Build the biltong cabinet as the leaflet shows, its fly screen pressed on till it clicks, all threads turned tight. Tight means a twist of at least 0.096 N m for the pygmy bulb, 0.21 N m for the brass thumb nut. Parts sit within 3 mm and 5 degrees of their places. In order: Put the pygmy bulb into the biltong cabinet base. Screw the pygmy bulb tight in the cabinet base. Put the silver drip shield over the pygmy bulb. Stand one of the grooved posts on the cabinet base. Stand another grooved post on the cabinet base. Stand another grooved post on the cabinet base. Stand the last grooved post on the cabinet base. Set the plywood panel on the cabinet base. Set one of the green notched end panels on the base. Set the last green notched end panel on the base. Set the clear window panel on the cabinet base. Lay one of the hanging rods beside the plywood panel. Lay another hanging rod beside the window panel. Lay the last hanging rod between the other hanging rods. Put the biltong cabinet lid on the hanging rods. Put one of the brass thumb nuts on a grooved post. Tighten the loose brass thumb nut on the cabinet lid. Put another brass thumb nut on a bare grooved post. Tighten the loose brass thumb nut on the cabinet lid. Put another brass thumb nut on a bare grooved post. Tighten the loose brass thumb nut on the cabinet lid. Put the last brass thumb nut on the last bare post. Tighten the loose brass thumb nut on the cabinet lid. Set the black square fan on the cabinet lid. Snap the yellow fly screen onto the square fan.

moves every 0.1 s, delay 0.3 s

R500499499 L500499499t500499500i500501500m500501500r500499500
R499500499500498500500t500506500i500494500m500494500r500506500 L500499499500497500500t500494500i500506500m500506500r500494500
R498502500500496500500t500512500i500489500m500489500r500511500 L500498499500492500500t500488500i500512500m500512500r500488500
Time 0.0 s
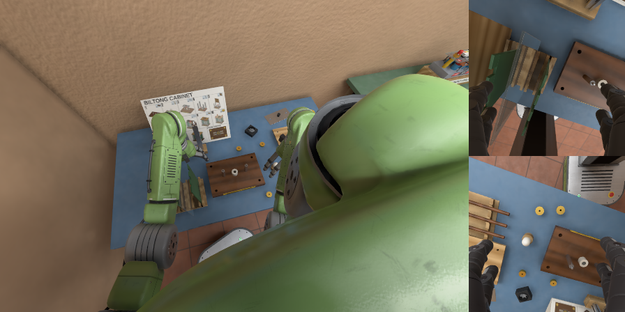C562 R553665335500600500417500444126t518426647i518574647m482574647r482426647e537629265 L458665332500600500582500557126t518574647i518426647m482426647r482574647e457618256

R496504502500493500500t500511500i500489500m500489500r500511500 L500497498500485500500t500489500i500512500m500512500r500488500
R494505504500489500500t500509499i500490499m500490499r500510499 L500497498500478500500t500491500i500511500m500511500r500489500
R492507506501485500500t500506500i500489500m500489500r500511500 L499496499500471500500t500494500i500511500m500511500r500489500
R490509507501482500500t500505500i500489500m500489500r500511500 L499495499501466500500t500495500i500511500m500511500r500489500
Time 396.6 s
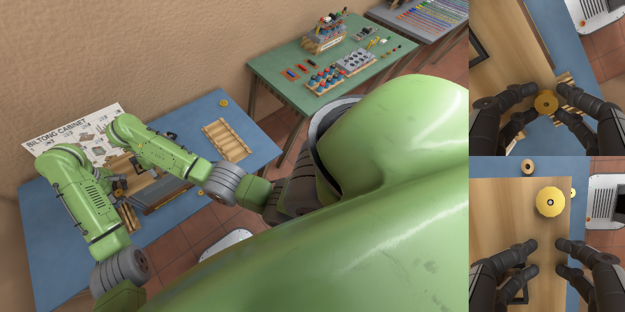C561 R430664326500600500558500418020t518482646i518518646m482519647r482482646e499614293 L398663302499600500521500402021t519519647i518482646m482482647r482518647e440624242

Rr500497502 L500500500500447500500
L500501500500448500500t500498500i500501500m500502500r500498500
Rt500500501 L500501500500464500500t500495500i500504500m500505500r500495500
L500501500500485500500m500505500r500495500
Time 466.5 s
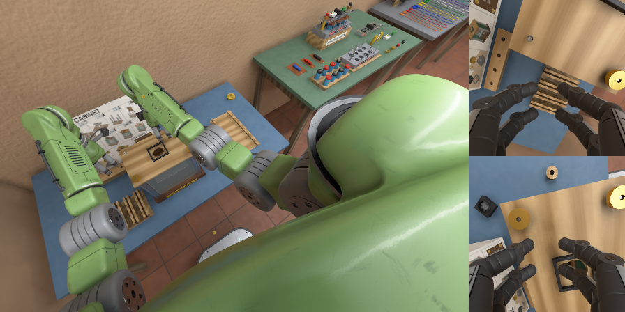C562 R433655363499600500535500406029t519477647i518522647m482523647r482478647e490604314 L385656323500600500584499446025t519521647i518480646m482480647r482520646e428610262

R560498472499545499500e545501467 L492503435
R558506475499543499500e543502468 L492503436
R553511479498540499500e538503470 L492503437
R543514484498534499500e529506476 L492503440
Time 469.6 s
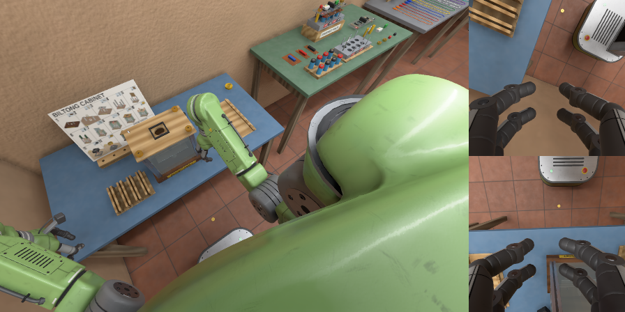C561 R483658343499600500418500442030t519477647i518523647m482523647r482477647e530618286 L376659257500600500584500446028t519522647i518478646m482478647r482521646e443618226

B483508500
hold
hold
hold
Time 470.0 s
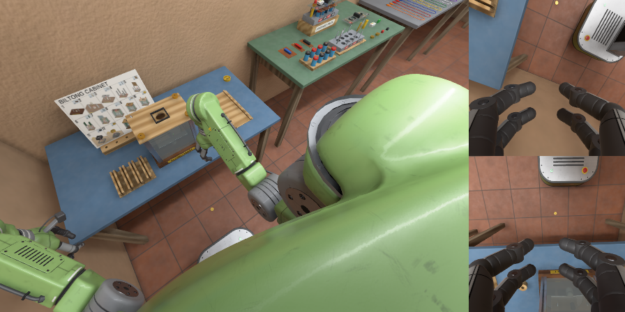C561 R482658344500600501418500442030t519477647i518523647m482523647r482477647e529619288 L376659258500600500584500446028t519522647i518478646m482478647r482521646e442618227

hold
hold
hold
hold
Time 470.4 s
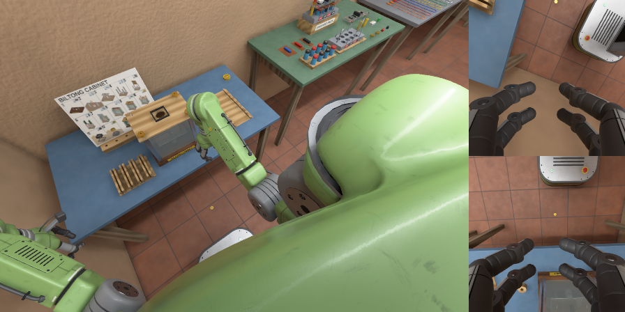C562 R483659343500600500418500442030t519477647i518523647m482523647r482477647e529619285 L376659257500600500584500446028t519522647i518478646m482478647r482521646e443618225

hold
hold
hold
L501500500
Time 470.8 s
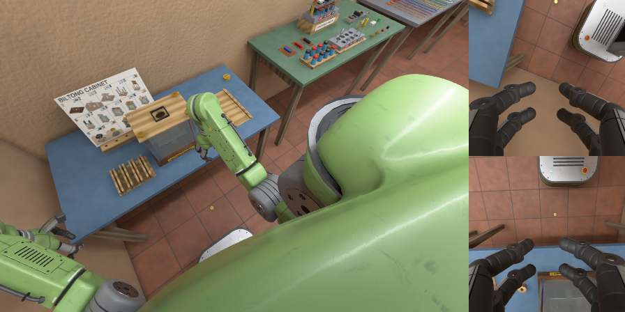C561 R483658343500600500418500442030t519477647i518523647m482523647r482477647e530619286 L376659257500600500584500446028t519522647i518478646m482478647r482521646e443618226

R501502499 L501502499
R502506498e500507500 L502505498e500507500
R501509498e500511500 L501509498e500511500
R501513499e499514501 L501513499e499514500
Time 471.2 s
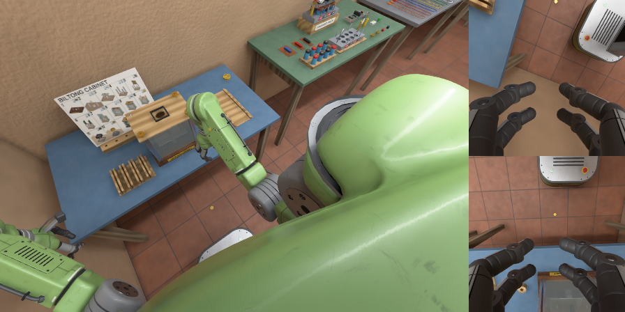C562 R482659343500600500418500442030t519477647i518523647m482523647r482477647e529618286 L376659257500600500584500446028t519522647i518478646m482478647r482521646e443618225

R501516500e500516501 L500516500e499516500
R501520500e500519500 L501520500e500519500
R500522500e500522500 L501522500e500522500
R501524499e500524500 L501524499e500524500
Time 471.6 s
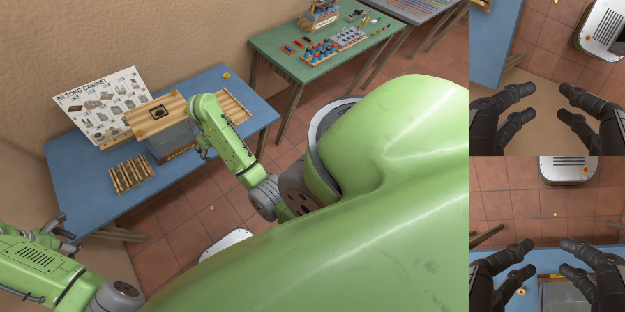C561 R482659343500600500418500442030t519477647i518523647m482523647r482477647e529619286 L376659257500600500584500446028t519522647i518478646m482478647r482521646e443619225

R501524499e500524500 L501524499e500524500
R501523499e500523500 L501523499e500523500
R501522499e500523500 L501522500e500523500
R501523499e500523500 L501522500e500523500
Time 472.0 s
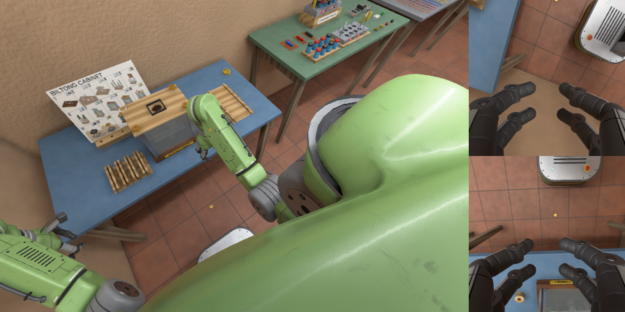C562 R482660343500600500418500442030t519477647i518523647m482523647r482477647e530619286 L376660257500600500584500446028t519522647i518478646m482478647r482521646e443619225

R501522500e500523500 L501522500e500523500
R501522500e500522501 L501521499e500522500
R501522499e500522500 L501521499e500522500
R501520499e500521500 L501520499e500521500
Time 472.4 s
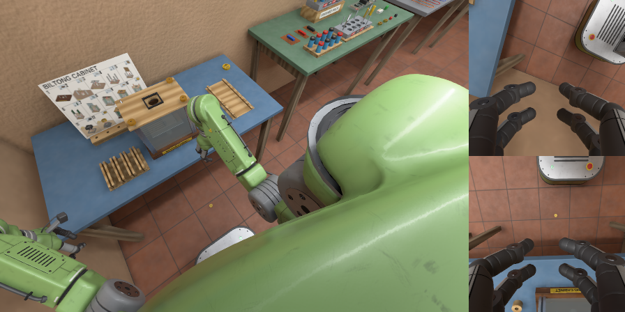C562 R482660343500600500418500442030t519477647i518523647m482523647r482477647e530619286 L376660257500600500584500446028t519522647i518478646m482478647r482521646e443619225

R500520499e500521500 L501521500e500522500
R500520500e499521501 L501520500e499521500
R501520499e500521500 L501520500e499521500
R501521499e500522500 L501521499e500521500
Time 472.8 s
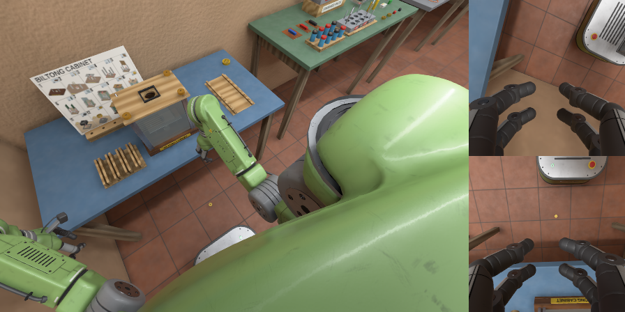C562 R483660343500600500418500442030t519477647i518523647m482523647r482477647e530619285 L376660257500600500584500446028t519522647i518478646m482478647r482521646e443619225

R501521499e500522500 L501521499e500521500
R501520500e500521501 L501520499e499521500
R501521500e500521500 L500520499e499521500
R501521499e500521500 L500521500e499521500
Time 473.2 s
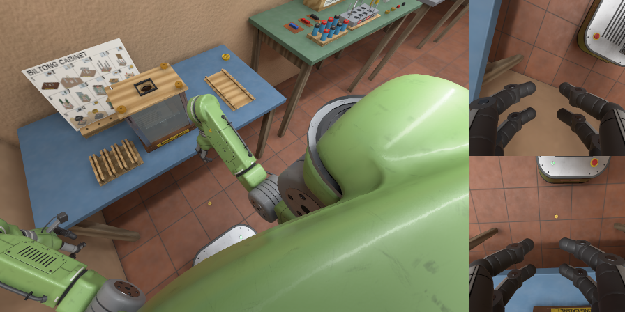C562 R482660343500600500418500442030t519477647i518523647m482523647r482477647e530620286 L376660257500600500584500446028t519522647i518478646m482478647r482521646e443619225

R501520499e500521500 L501520500e500521500
R500520500e500521501 L501520500e500521500
R501521500e500521501 L501520499e500521500
R501520499e500520500 L501519499e500521500
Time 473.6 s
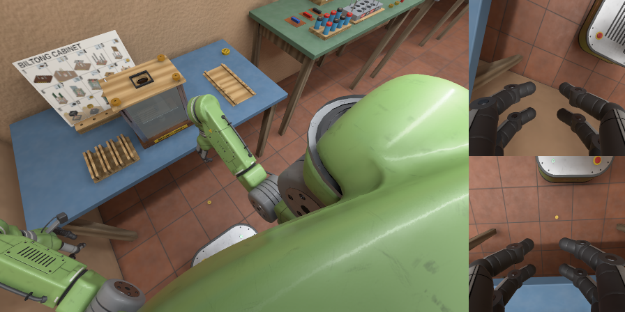C562 R483660343500600500418500442030t519477647i518523647m482523647r482477647e530620286 L376661257500600500584500446028t519522647i518478646m482478647r482521646e443619225

R501520499e500520500 L501520499e500521500
R500519499e500520501 L500520500e500520500
R500520500e499520501 L500520500e499520500
R501520500e500521500 L501519500e500520500
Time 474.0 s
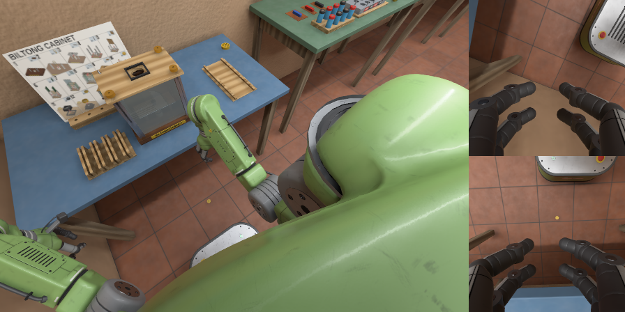C562 R483660343500600500418500442030t519477647i518523647m482523647r482477647e530620286 L376660257500600500584500446028t519522647i518478646m482478647r482521646e443619225

R501520499e500521500 L501519499e500521500
R501519499e500520500 L501519499e500520500
R501519500e500519500 L501519499e500520500
R501519500e500520500 L501519500e500519500
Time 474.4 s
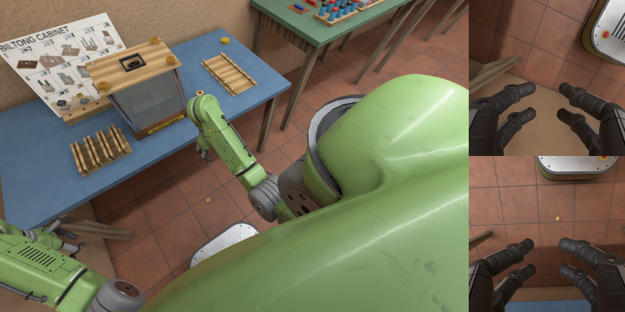C562 R482660343500600500418500442030t519477647i518523647m482523647r482477647e529620286 L376661257500600500584500446028t519522647i518478646m482478647r482521646e443619225

R500519499e500520500 L500519500e499519500
R500519499e500520500 L500519500e499520500
R501519500e500519500 L501518499e500520500
R501519500e500519500 L501519499e500520500
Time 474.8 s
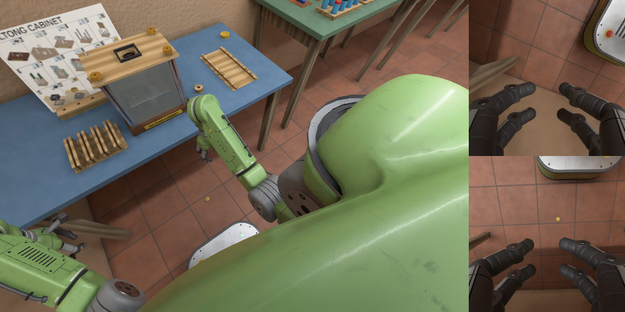C562 R483660343500600500418500442030t519477647i518523647m482523647r482477647e529620286 L376661257500600500584500446028t519522647i518478646m482478647r482521646e443619225

R501517500e500519500 L501518499e500518500
R500515499e499517501 L500515500e499516500
R500512499e499514501 L500511500e498514501
R501508500e499511501 L501508500e499511501
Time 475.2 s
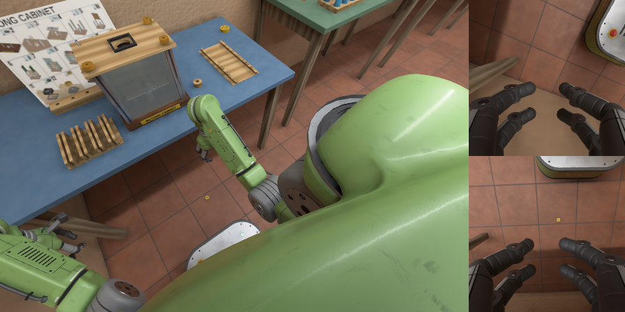C562 R483660343500600500418500442030t519477647i518523647m482523647r482477647e529620286 L376661257500600500584500446028t519522647i518478646m482478647r482521646e443619225

R501504500e499506501 L501504499e499506501
Re499502501 Le499502501
hold
hold
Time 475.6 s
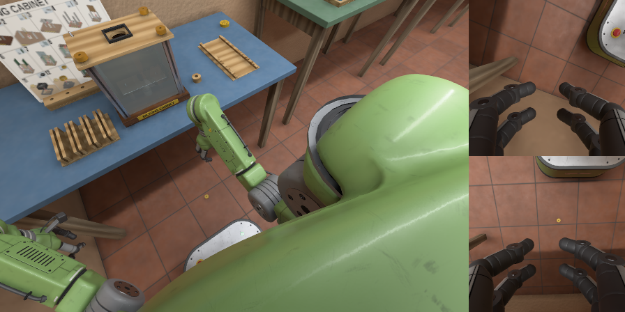C562 R482659343500600500418500442030t519477647i518523647m482523647r482477647e529619286 L376660257500600500584500446028t519522647i518478646m482478647r482521646e443619225

hold
R501502499e500501500 L501502500e500501500
R501505499e500504500 L501505500e500504500
R501508499e500508500 L501508500e499508501
R500511500e499512501 L500511499e499512501
